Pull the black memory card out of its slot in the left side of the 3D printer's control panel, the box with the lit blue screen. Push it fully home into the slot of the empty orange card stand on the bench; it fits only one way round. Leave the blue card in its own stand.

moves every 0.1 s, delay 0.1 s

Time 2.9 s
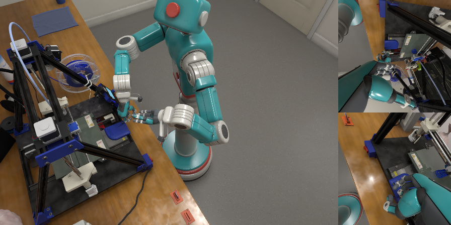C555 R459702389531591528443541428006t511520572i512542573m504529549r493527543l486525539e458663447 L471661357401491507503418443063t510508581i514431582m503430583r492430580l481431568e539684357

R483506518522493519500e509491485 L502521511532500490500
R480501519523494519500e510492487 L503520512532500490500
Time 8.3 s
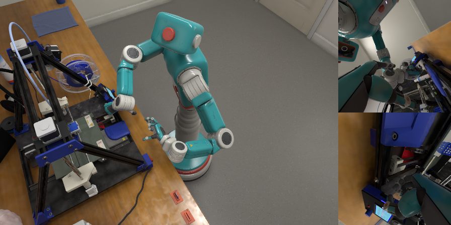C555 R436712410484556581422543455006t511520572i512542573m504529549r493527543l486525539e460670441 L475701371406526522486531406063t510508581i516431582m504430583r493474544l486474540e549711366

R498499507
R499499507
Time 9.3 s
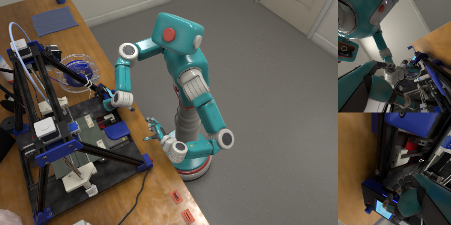C555 R434712413484556581422543455005t513520571i512542573m504529549r493527543l486525539e456671445 L475701371406526522486531406063t510508581i516431582m504430583r493474544l486474540e549711366

Rt497500501
hold
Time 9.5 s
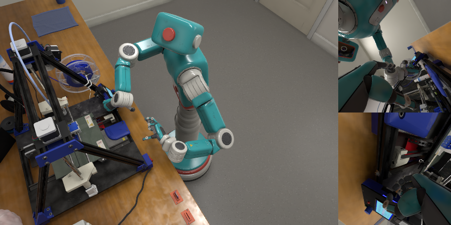C555 R434712413484556581422543455005t512520572i512542573m504529549r493527543l486525539e456671445 L475701371406526522486531406063t510508581i516431582m504430583r493474544l486474540e549711366

hold
Rt497500501
Rt498504501i500496501
Rt499504500
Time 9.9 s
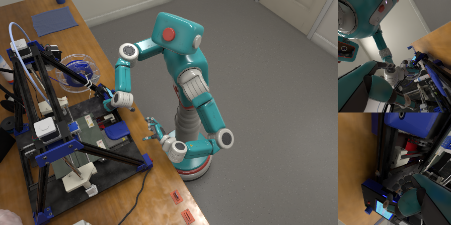C555 R434712413484556581422543455004t512521572i512541573m504529549r493527543l486525539e457671445 L475701371406526522486531406063t510508581i516431582m504430583r493474544l486474540e549711366

Rt499504500i501495500
Rt499503500i501494499
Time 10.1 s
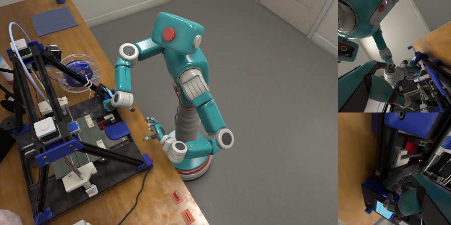C555 R434712413484556581422543455000t513523572i512538574m504529549r493527543l486525539e456671445 L475701371406526522486531406063t510508581i516431582m504430583r493474544l486474540e549711366

R500500502i501494499
Rt499502500i500500499
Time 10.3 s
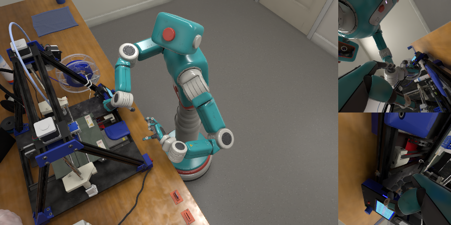C555 R434712413484556581422543455000t513524572i512536574m504529549r493527543l486525539e457671445 L475701371406526522486531406063t510508581i516431582m504430583r493474544l486474540e549711366

Rt498503500
Rt498503500
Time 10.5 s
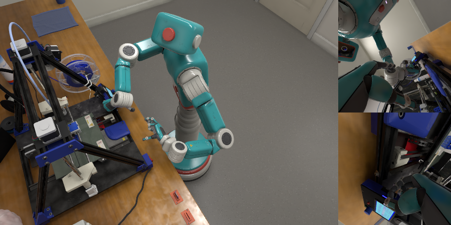C555 R434712413484556581422543455000t513525572i512536573m504529549r493527543l486525539e457671445 L475701371406526522486531406063t510508581i516431582m504430583r493474544l486474540e549711366

Rt499503500
hold
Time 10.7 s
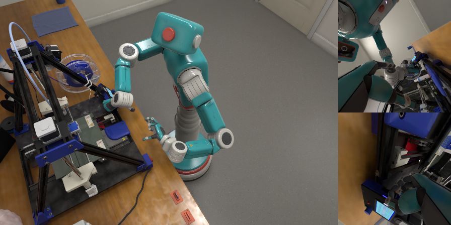C555 R434712413484556581422543455000t513527572i512537573m504529549r493527543l486525539e457671445 L475701371406526522486531406063t510508581i516431582m504430583r493474544l486474540e549711366

Rt499504497i501494497m500500499l500500499
Rt500511493i502488492m500500498r500500498
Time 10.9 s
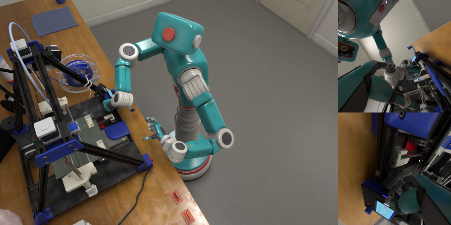C555 R434712413484556581422543455000t513528571i513536572m504529548r493527542l486525539e457671445 L475701371406526522486531406063t510508581i516431582m504430583r493474544l486474540e549711366

Rt501514490i503485489l500500498
Rt501515490m500500498r500500498
Rt500511493i502488492m500500498r500500498l501500498
Rt500510494i502490493l502498500
hold
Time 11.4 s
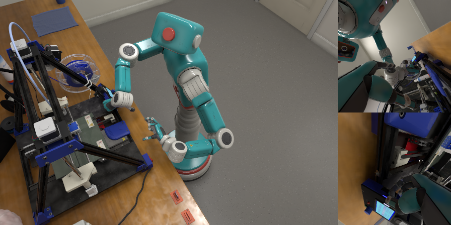C555 R434712413484556581422543455000t513527571i512536573m504529546r493526540l487524537e457671445 L475701371406526522486531406063t510508581i516431582m504430583r493474544l486474540e549711366

Rl501499501
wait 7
Lt500488501i500510501m500509500
R502499501e500507498 Lt500486501i500514501m500512500
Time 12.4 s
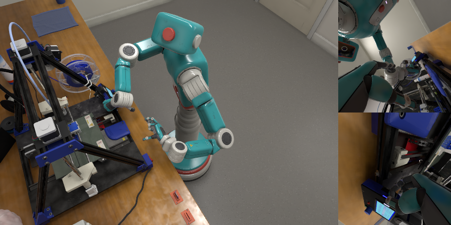C555 R434712413484556581422543455000t513527571i512536573m504529546r493527540l487524538e457671445 L475701371406526522486531406062t510505582i516434583m504432583r493474544l486474540e549711366

R502499499 Lt500488500i500512500m500512500
R503500498 Lt500490500i500509500m500512500
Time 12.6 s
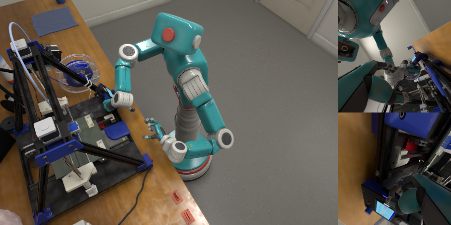C555 R434712413484556581422543455000t513527572i512536573m504529546r493527540l487524538e456673445 L475701371406526522486531406043t510495582i516444583m504441583r493474544l486474540e549711366

R505499496 Lt500488500i500510500m500512500
R505499495e504507493 Lt500493500i500510500m500511500
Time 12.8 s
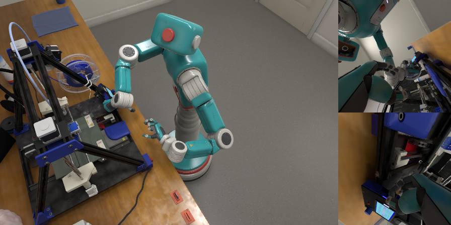C555 R435712412484556581422543455000t512527572i512536573m504529546r493527540l487524538e457673444 L475701371406526522486531406026t510487583i516451583m504451583r493474544l486474540e549711366

R505500495e504509493 L501500502t500495500m500505500
R505500495e505507492 L501500503t500496499i500504499m500502499
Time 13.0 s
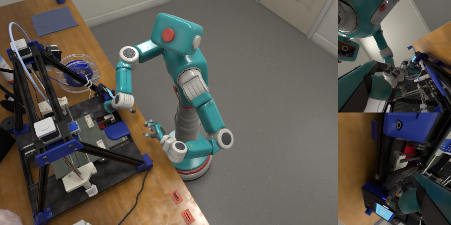C555 R436712410484556581422543455000t512527572i512536573m504529546r493527540l487524538e458675443 L475701372406526522486531406020t510485582i516455583m504454583r493474544l486474540e549711366

R505499495 L501499505t501483495i499509497m500507497r500500498l500500499
R506499494 L500498507t500493498i500504499m500504499r500500499
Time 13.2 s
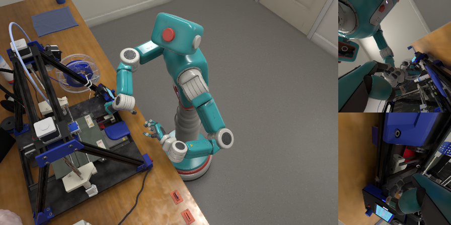C555 R437712409484556581422543455000t512527572i512536573m504529546r493527540l487524538e459675441 L475701372406526522486531406013t510480581i515458582m504456582r493474544l486474539e549711366

R507499491 L499498508t502485495i499508498m500508498r500500498
R510497488499499499500 L500499510t499507503i501495502m500497502r500500501l501500501
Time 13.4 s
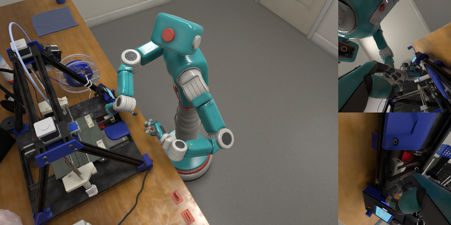C555 R438712407484556581422543455000t512527572i512536573m504529546r493527540l487524538e461676439 L475701374406526522486531406003t511473579i515462581m504460581r493474543l486474539e550711366

R516490485494496495500 L500499511t499509503
R521484483488493490500 L499499512
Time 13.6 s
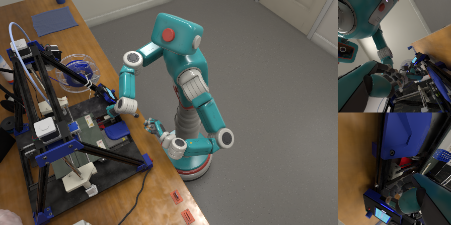C555 R442710402484562577426544449000t512527572i512536573m504529546r493527540l487524538e462675437 L475701376406526522486531406013t510479582i516457583m504457583r493474544l486474540e550712367

R521483485484491486500 L499499512i500498500
R519485489483489485500e492486511 L499499512e499500500
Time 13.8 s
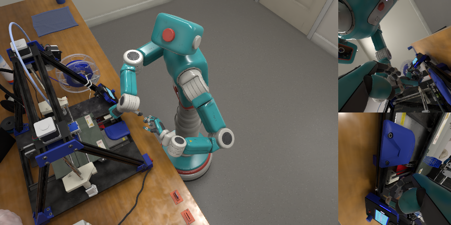C555 R445707399485570570432544441000t512527572i512536573m504529546r493527540l487524538e461672438 L475700378406526522486531406016t510482582i516456583m504456583r493474544l486474540e550712367

R517487492482489485500e490486515 L498499512
R516489493482489484500e490488516 L497499512
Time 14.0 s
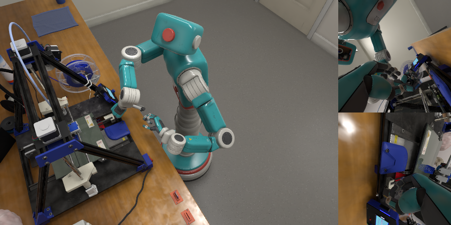C555 R450704395489582556445542427000t512527572i512536573m504529546r493527540l487524538e459669442 L474700381406526522486531406016t510482582i516456583m504456583r493474544l486474540e550712367

R516491493482489484500e490493516 L497499511
R515492493483489485500e491497514 L497500510
